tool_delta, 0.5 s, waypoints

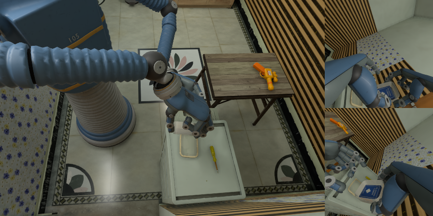R 126 664 254, -5 93 -35, 100 2 -9, 77, tips 28 21 198, 42 125 200, 11 123 200, -19 69 90. L 139 704 387, -12 -18 -98, -99 1 12, 72, tips 38 -10 198, 37 -140 200, 8 -75 188, -18 -64 106. Camera 1835, 5 89 46, 100 -5 0

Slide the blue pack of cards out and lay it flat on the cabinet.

R514511474495473484485t502528497i499487498m500486497r500500500 L496499540519528504501t500500500i500500499m500497503r500500500
